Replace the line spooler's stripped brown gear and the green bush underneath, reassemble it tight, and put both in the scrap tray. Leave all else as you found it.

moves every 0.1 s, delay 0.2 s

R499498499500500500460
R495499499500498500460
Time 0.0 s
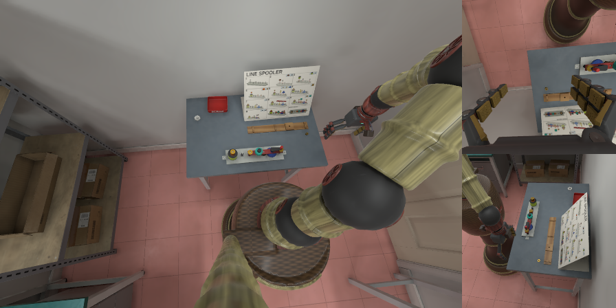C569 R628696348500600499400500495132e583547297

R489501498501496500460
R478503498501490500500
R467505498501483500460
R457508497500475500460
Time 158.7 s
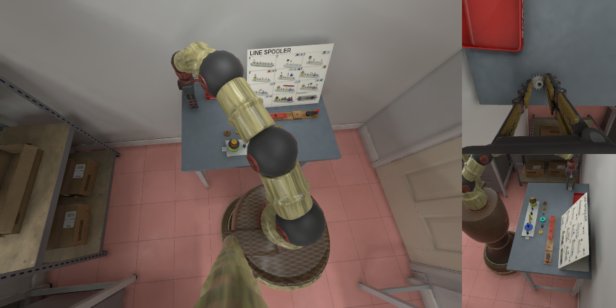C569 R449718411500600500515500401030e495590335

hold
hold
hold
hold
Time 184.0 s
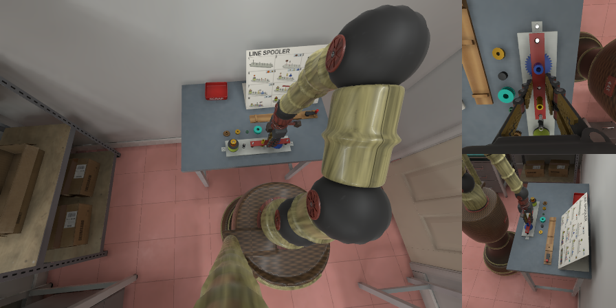C569 R550712348500600499510499400027e548548304

hold
R501498499500500500513
hold
hold
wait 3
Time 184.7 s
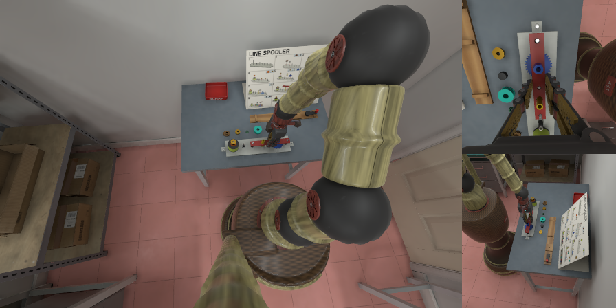C569 R550712348500600499510499400027e548548304

hold
hold
R500497499
R500492499
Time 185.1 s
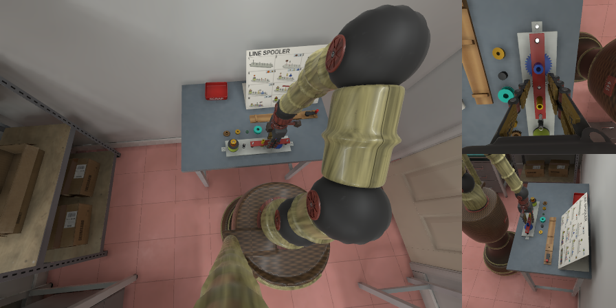C569 R550712348500600499510499400040e548548304

R501484499
R502475500501500500497
R504471504
R507475510
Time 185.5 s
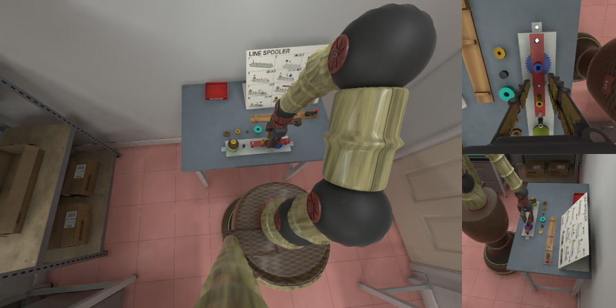C569 R550709348500600499510499401040e548546301

R511482519
R516491526
R519497530
R520499532
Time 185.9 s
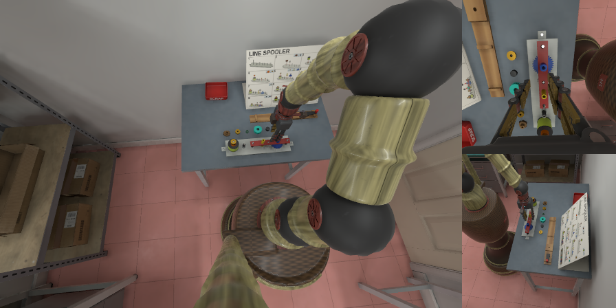C569 R553699353500600500510500400038e549542297

R519500531
R517504527
R513511520
R508520512
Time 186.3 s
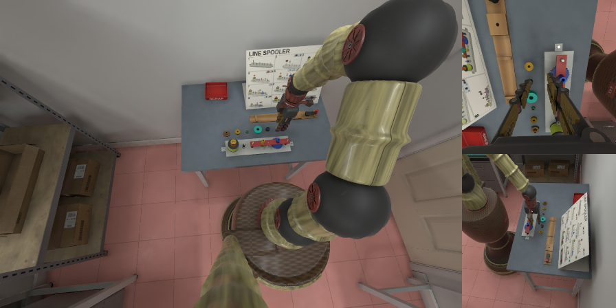C569 R561699366499600499510499400037e553545304

R504525505
R501525502
R500521499
R500514498
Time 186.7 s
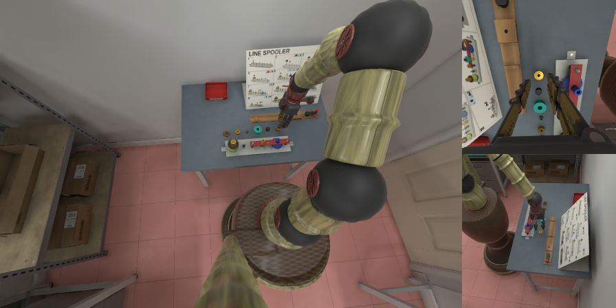C569 R565707373499600499510499400037e555552313

R500507499
R500502499
hold
hold
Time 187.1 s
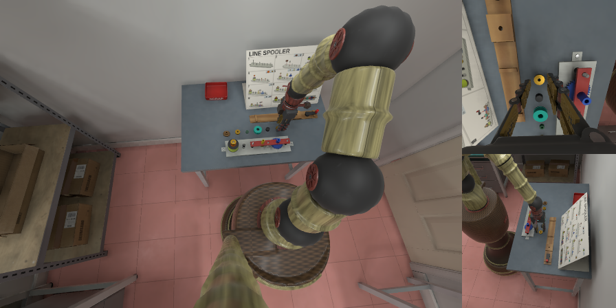C569 R565714373500600500510500400037e556556317

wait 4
R500498499
hold
hold
R500502499
R500506499
R500510499
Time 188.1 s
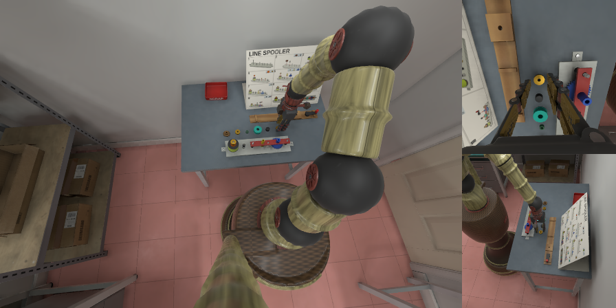C569 R565714373500600500510500400037e556556317

R500511500
R500509499
R500505498
R501501499
